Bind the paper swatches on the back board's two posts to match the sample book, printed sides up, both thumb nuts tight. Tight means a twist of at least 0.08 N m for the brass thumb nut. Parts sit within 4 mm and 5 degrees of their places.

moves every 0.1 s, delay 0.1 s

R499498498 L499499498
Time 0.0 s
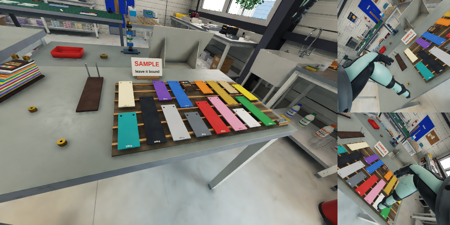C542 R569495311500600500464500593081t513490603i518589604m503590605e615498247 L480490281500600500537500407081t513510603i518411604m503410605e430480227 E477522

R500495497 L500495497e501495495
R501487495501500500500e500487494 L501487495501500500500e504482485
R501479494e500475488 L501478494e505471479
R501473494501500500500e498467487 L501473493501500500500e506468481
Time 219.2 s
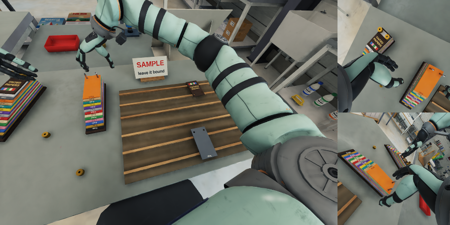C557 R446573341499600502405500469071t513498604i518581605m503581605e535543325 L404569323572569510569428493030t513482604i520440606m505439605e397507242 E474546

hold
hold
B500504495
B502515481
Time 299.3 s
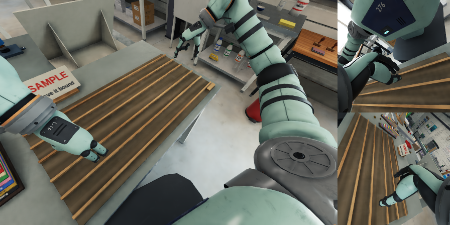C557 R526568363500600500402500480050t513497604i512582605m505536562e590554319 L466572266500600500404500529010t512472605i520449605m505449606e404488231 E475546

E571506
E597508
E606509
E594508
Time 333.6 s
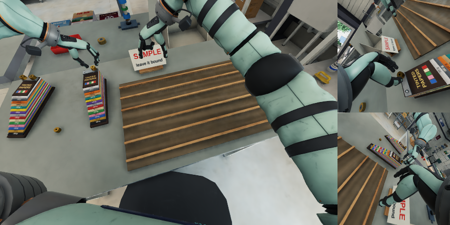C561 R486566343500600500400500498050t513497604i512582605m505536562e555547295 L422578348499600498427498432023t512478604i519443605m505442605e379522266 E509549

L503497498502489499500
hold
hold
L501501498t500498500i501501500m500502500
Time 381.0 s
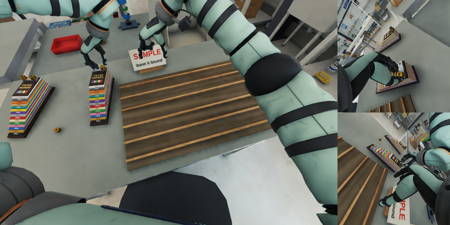C561 R486567343500600500400500498050t513497604i512582605m505536562e554547295 L430580349500600499589500546016t513475605i520446605m506447605e417512299 E509549

Lt500499500i500504500m500504500
L500500498i500504500
Lt501487496i499504499m499505498
Lt503475490i498508497m499509495
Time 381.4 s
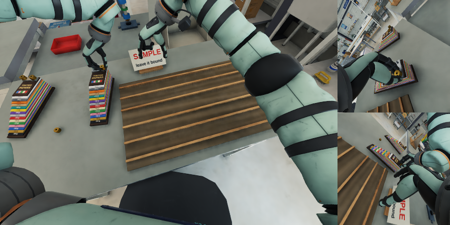C561 R486567343500600500400500498050t513497604i512582605m505536562e554547295 L430582350500600500589500546013t512475605i520449605m506450606e417512300 E509549

Lt504470486i498511495m499511493
Lt504472487m499511494
Li498513495m499512494
Lm499513494
Lm500512494
Lt504475489m500511495
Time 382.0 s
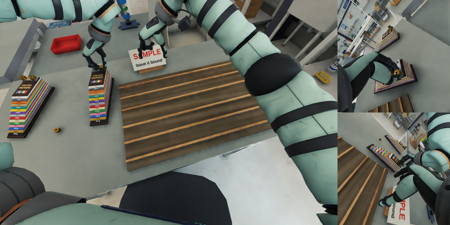C561 R486567343500600500400500498050t513497604i512582605m505536562e554547295 L430582349500600499589500546008t512471604i520449605m505451605e417512300 E509549

L501498499500501500500t504476490i498511496
L501498499500507500500t503477490m499510495
L501498499501514500500t503478491
L501498499501516500500t503479492i499511496m499509496e493502498
L501498498500515500500t502480492i499511496
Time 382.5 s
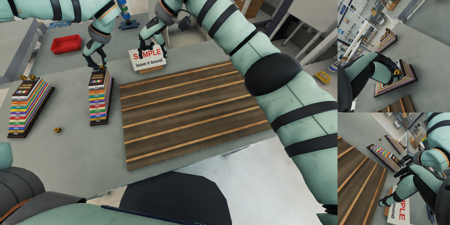C561 R486567343500600500400500498050t513497604i512582605m505536562e554547295 L430582349500600500593500536009t513471604i519448605m505451605e416512299 E509549

L500498499500510500500t500480492
L501498499t499485495i499509497m500505498
Lt498485495
Lt498484494m500506497
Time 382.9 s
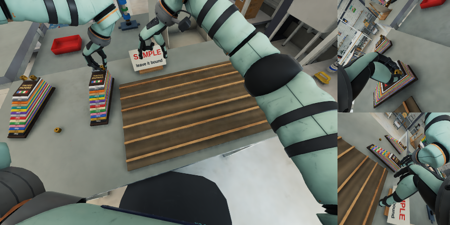C561 R486567343500600500400500498050t513497604i512582605m505536562e554547295 L430582350500600500598500522009t515471604i521448605m505451605e414512298 E509549

L501498499500501500500t498481492i498511496m500507496
L501498498500507500500
L500498498500514500500i497511496
L500498498500517500500t498483493i497510496m500507497
L501498499500516500500t497484494m500506498
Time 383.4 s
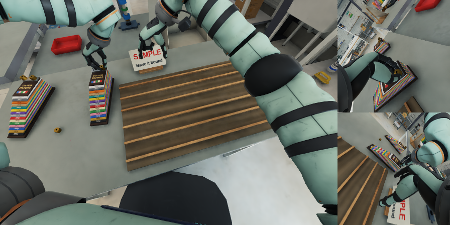C561 R486567343500600500400500498050t513497604i512582605m505536562e554547295 L430582349500600499600500508008t515470604i521448605m505452604e411511296 E509549

L501498499500509500500t496483493i498511496
Li498512496m500506497
Lt495480491i498513495m500507496
Lt495478490i498515495m500508496
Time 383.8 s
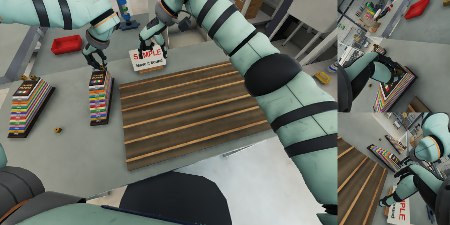C561 R486567343500600500400500498050t513497604i512582605m505536562e554547295 L431582350500600499600500496008t516470604i520447605m505452605e410510295 E509549

L500498499500502499500t495477490
L500498499500508499500t495477489i497515494
L501498499501514500500t495477490
L501498498501517500500t494479491i497514495m500507497
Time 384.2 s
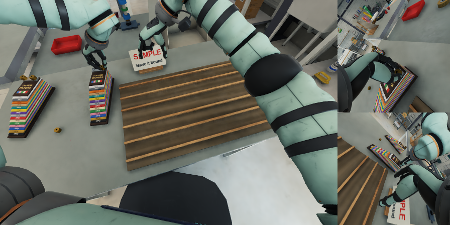C561 R486567343500600500400500498050t513497604i512582605m505536562e554547295 L430582349500600499599500488008t516470604i520447605m505453604e409510294 E509549

L501498498500516500500t493480491i498514495m500506497
L501498499500510500500
Lt501487495i498513495m500501499
Lt509490497i499507498m500503499
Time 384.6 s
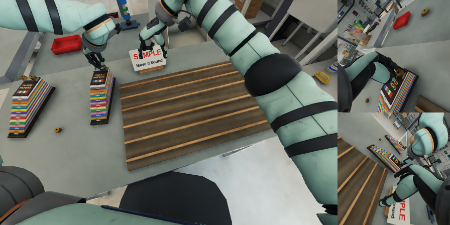C561 R486567343500600500400500498050t513497604i512582605m505536562e555547295 L431582350500600500595500470000t507461600i518457602m505453604e406510292 E509549

Lt507492497m500506497
L501497498t505496499i500498501m500505498
L500494499t504497500i500499501
L501492499t503501501i500498501m499503499
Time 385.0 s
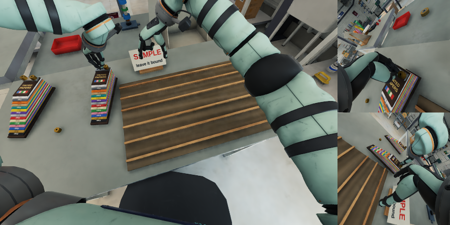C561 R486567343500600500400500498050t513497604i512582605m505536562e555547295 L430581349500600500595500470000t510461601i519455603m506453604e405509291 E509549

L501491499t502509503i501496502m500498501
L501491499m500498501
Lm500498501
L500497498
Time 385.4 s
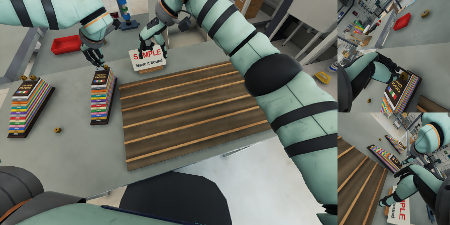C561 R486567343500600500400500498050t513497604i512582605m505536562e554547295 L431579349500600500595500470004t512469604i520452605m506452605e405508291 E509549

hold
L501498499
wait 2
Lt500506500i500494500m500494500
Lt500509500i500491500m500491500
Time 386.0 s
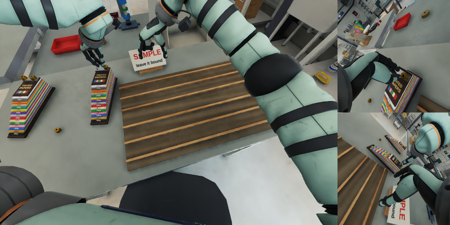C561 R486567343500600500400500498050t513497604i512582605m505536562e554547295 L430579349500600500595500470005t512470604i520452605m505451605e405508291 E509549

hold
Lm500496500
hold
hold
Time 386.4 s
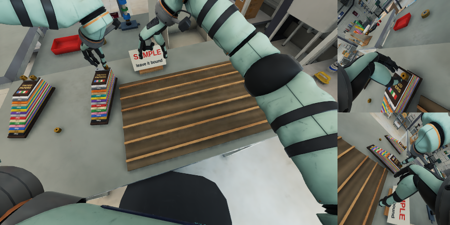C561 R486567343500600500400500498050t513497604i512582605m505536562e554547295 L430579349500600500595500470023t512478604i520443605m505443605e405508291 E509549

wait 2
L501498498500496500500
L501498498500490500500
L501497499500480500500
L500495500500467500500
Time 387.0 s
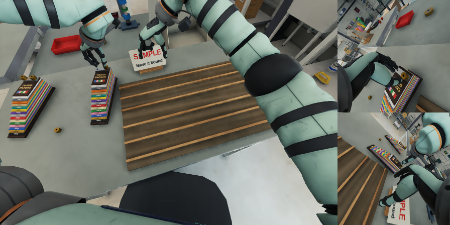C561 R486567343500600500400500498050t513497604i512582605m505536562e554547295 L431578349500600500598499481023t512478604i520443605m505443605e408508293 E509549

L500495500500459501500
L501497499500457501500
L502498499500467500500
L501498499500485500500
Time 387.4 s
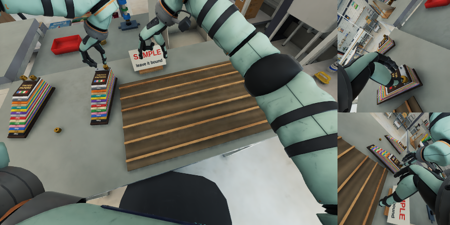C561 R486567343500600500400500498050t513497604i512582605m505536562e554547295 L430577350500600500592500540023t512478604i520443605m505443605e416511299 E509549

L500498498
hold
hold
L507498501t501495500i500504500m500505500
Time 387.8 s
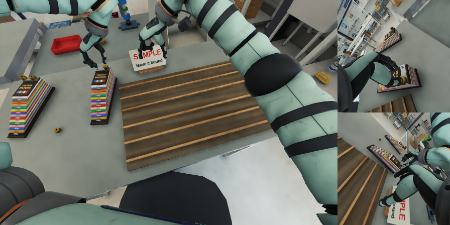C561 R486567343500600500400500498050t513497604i512582605m505536562e554547295 L430577350500600500588500547023t512478604i520443605m505443605e417511299 E509549

L512499502
L508503501i500504500m500505500
L503506499t500496500i500504500m500505500
L501508498i500504500
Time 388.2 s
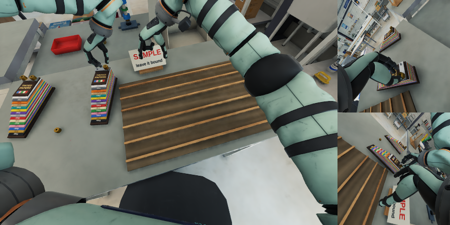C561 R486567343500600500400500498050t513497604i512582605m505536562e554547295 L433579351500600499588500547014t513474604i520447605m505448605e419512300 E509549

L500508498t500497500i500504500
L500504499t500494498i500502499m500503498
L500502499t501492498
Lt502490497i499504499m500505498
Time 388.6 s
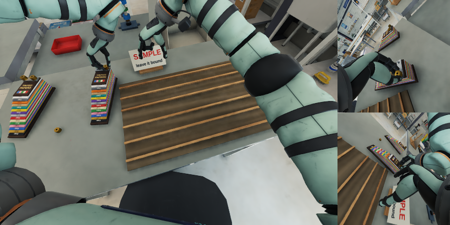C561 R486567343500600500400500498050t513497604i512582605m505536562e554547295 L433582351500600500588500547011t512474605i520449605m505450605e419514301 E509549

Lt503489497i499505499
Lt503488497m499506499
Lt503487496i499506498m499506498
hold
Lt503485495i499507498m500507497
Lt503484495
Lt504483494
L500500499500501500500t504482493i499508497m499508496
L500500499500507500500t504481493
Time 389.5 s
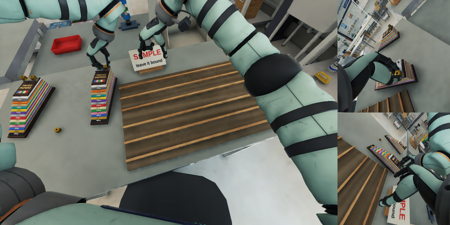C561 R486567343500600500400500498050t513497604i512582605m505536562e554547295 L434582351500600500588500547010t512473604i520450605m506451605e419514301 E509549

L500499499500513500500t504480493i498509497m499509496
L500499499500516500500t504480492i498510496
L500500499500516500500t504479492i498511496m500509496
L500500499500510500500t503478491
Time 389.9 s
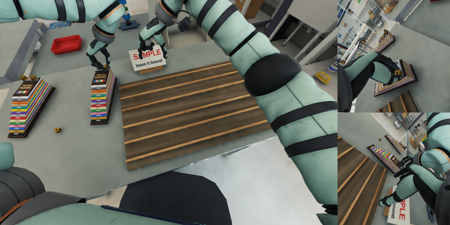C561 R486567343500600500400500498050t513497604i512582605m505536562e554547295 L434582350500600499595500531009t513472604i520449605m505452605e417512300 E509549

Lt502477490i497513495m500509496
L500499500
Lt501478491i498512495m500508496
L500499500501502500500t500479491
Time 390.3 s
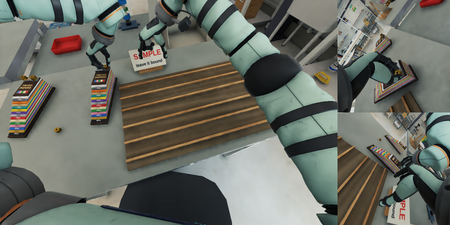C561 R486567344500600500400500498050t513497604i512582605m505536562e554547295 L434582350500600499597500523009t515472604i520449605m505452605e416512299 E509549

L500499500501508500500t500479492i498512496m500507497
L500500500500514500500t500480492
L500499499500517500500
L500499499500516500500t498481493
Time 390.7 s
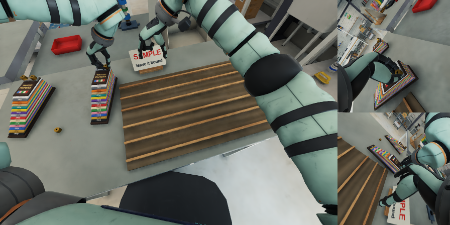C561 R486567344500600500400500498050t513497604i512582605m505536562e554547295 L434582350500600499600500505009t516472604i519448606m505453605e414510298 E509549

L500499500500510500500t497482493m500505498
Lt496482493i499512496
Lt495483493m500504498
Lt495483494m500503498
L500499499500499500500t494484494i498511496
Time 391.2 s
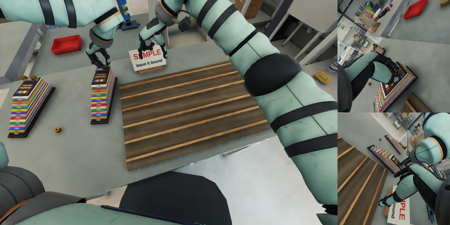C561 R486567344500600500400500498050t513497604i512582605m505536562e554547295 L433582350500600499600500497008t517472604i520448606m505454605e412510297 E509549

L500499499500494500500
L500499499501488500500
L501499499501486500500t495482493i498512496m500504498
L500499499500486500500t496481492m500505498
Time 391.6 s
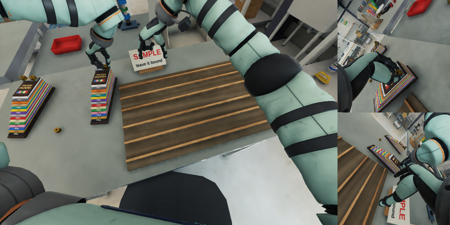C561 R486567343500600500400500498050t513497604i512582605m505536562e554547295 L433582350500600500600500509009t515472604i520448606m505453604e414511298 E509549

L499499499500491500500
L497499498500495500500
L494499497500496500500t498480492
L492499497500496500500
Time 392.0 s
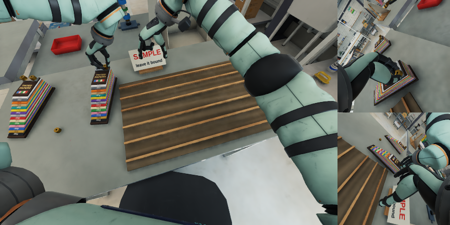C561 R486567343500600500400500498050t513497604i512582605m505536562e554547295 L432582350501600499598500522009t513472604i520449605m506453605e415511298 E509549

L492499497500496500500
L491499497500495501500
L491499497501495501500
L491499497501495500500
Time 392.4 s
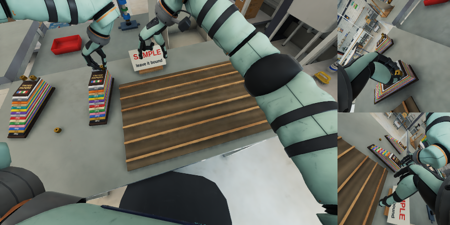C561 R486567343500600500400500498050t513497604i512582605m505536562e554547295 L429582350500600499596500528009t512472604i520449605m506452605e414511298 E509549

L491499496500495500500t499481493
L491499496500495500500
L492499497500495500500
L493499497500495500500
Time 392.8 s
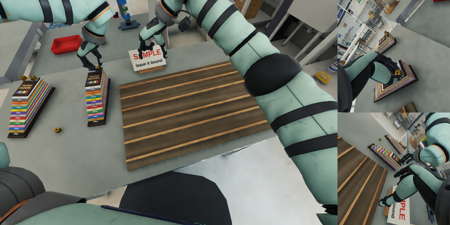C561 R486567343500600500400500498050t513497604i512582605m505536562e554547295 L425582349500600500593500536009t512472604i520449605m506452605e412512297 E509549

L494499497500496500500t500482493i498510496m500504498
L495499498
L498499498500499500500i498509497m499504499
Lt501481493
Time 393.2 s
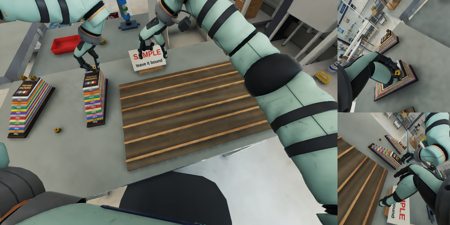C561 R486567343500600500400500498050t513497604i512582605m505536562e554547295 L423582348500600499591500540009t512473604i520450605m506452605e411512296 E509549

Lt501479492i498511496m499505498
L500499498
Lt501485495i499508497m500504498
L500497498t500495499i500503500m500501500
L500495498t500501500i500499500m500499500
Lt500501500i500498500m500498500
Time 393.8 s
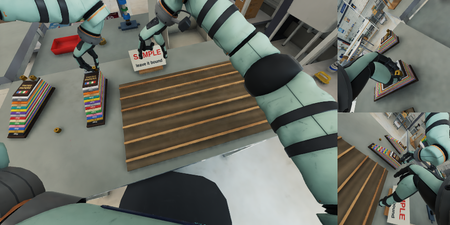C561 R486567343500600500400500498050t513497604i512582605m505536562e554547295 L422582348500600499591500541010t512473604i520449606m505452605e411512296 E509549

L501496498t500501500i499498500m500498500
L500491495500498500500t500501499i500497500m500497500
L498485492500494500500t500505499i500495500m500493500
L495483488500480500500m500492500
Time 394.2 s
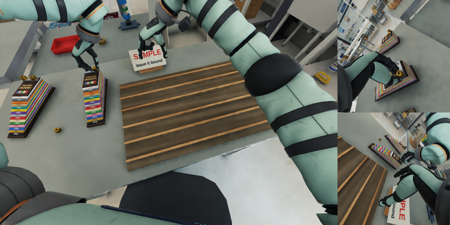C561 R486567343500600500400500498050t513497604i512582605m505536562e554547295 L422579347501600499590500543015t512475604i520446606m505449605e410510295 E509549

L492483483500465500500t501504500i500497500
L490486479500458500500t501501501
L489490475500455500500
L488494473499453500500
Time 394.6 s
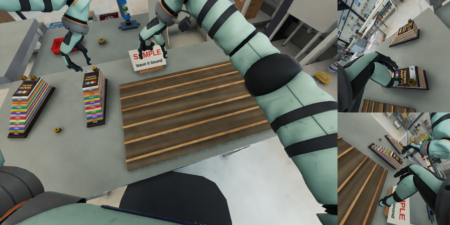C561 R486567343500600500400500498050t513497604i512582605m505536562e554547295 L419573341501600500563499578025t512480604i520442606m505442605e408509293 E509549

L488497473499453500500
L488498473499454500500
L487498472499454500500
L486499471500453500500
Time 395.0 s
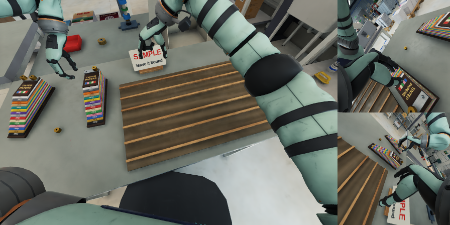C561 R486567343500600500400500498050t513497604i512582605m505536562e555547295 L413572328500600501488499599025t513479605i520442606m505442605e391516281 E509549

L486499471500453500500
L487498471499454499500
L488498471499453499500
L487498472500453500500
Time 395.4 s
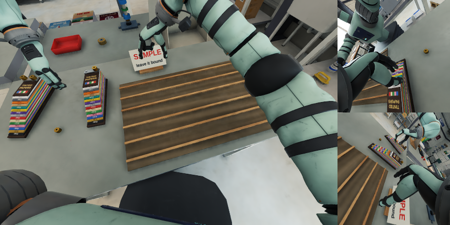C561 R486567343500600500400500498050t513497604i512582605m505536562e555547295 L406572316500600501426499567025t513479605i520442606m505442605e377520260 E509549

L487498472500453500500
L487498472500453499500
L487499472500454499500e495511437
L489500474500454499500e500516438
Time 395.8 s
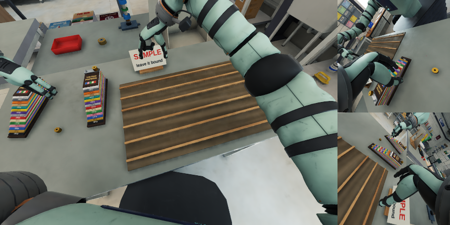C561 R486567344500600500400500498050t513497604i512582605m505536562e555547295 L401572306499600500400499510025t513479605i520442606m505442605e373522239 E509549

L490504476500457499500
L488516474500473500500
L487527473500490500500
L491532480
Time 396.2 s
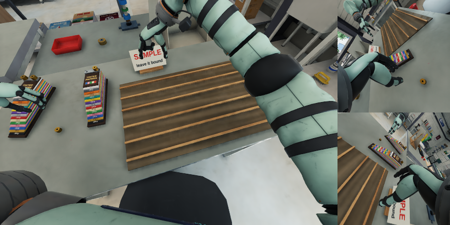C561 R486567344500600500400500498050t513497604i512582605m505536562e555547296 L395578293499600500412500452025t513479605i520442606m505442605e376528211 E509549

L496532489500500500500e501497499
L498528494e500492506
L500522497e499491510
L501512498
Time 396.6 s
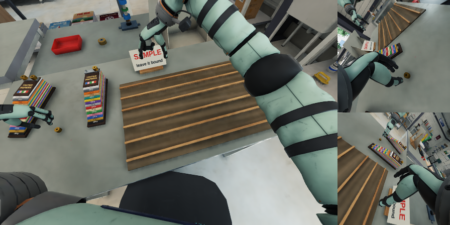C561 R486567344500600500400500498050t513497604i512582605m505536562e555547295 L393591289500600500413500451025t513479605i520442606m505442605e376526210 E509549

hold
hold
hold
hold
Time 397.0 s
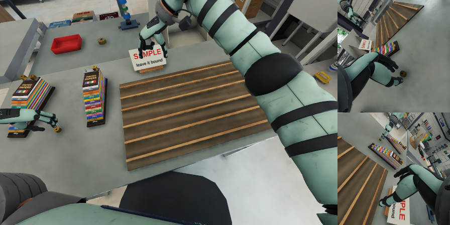C561 R486567344500600500400500498050t513497604i512582605m505536562e555547295 L393594288500600500413500451025t513479605i520442606m505442605e376525211 E509549

hold
L500498500
L500498500
hold
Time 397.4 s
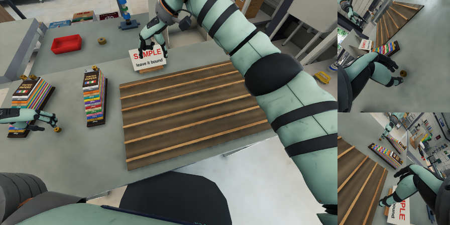C561 R486567344500600500400500498050t513497604i512582605m505536562e555547295 L392594289500600500413500451025t513479605i520442606m505442605e376525211 E509549

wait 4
L505506499e498497506
L509513498e498494510
L507512498e498496509
L503509498e498500507
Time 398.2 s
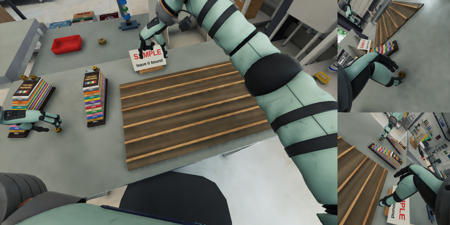C561 R486567344500600500400500498050t513497604i512582605m505536562e555547295 L394598289500600500413500451025t513479605i520442606m505442605e376524213 E509549

L501506499e498499507
L500504499e499498507
Le499498505
hold
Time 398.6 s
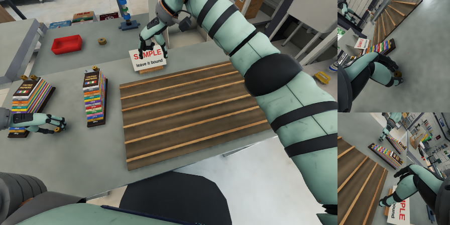C561 R486567344500600500400500498050t513497604i512582605m505536562e555547295 L395601289500600500413500451025t513479605i520442606m505442605e375523215 E509549

hold
hold
Lt500496500i500504500m501503500
Lt500494500i500506500m501505500
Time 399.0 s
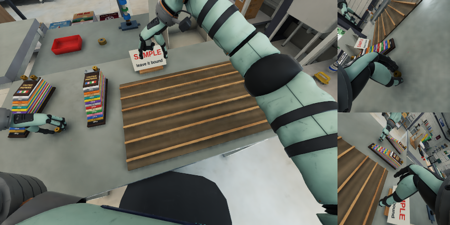C561 R486567344500600500400500498050t513497604i512582605m505536562e555547295 L395602289500600500413500451023t513479605i520443606m505443605e375523216 E509549

Lt500494500i500506500m500505500
Lt500496500m500505500
Lt501491497i500505498m500504498
Lt502483494i499509497m499507497
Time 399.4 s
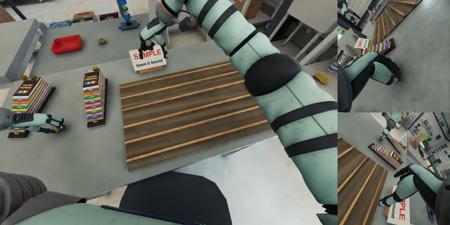C561 R486567344500600500400500498050t513497604i512582605m505536562e555547295 L395602289500600500413500451012t513473605i520449605m506448605e375523216 E509549

Lt502482493m499508496
Lt501484494
Li498508497
Lt501486495
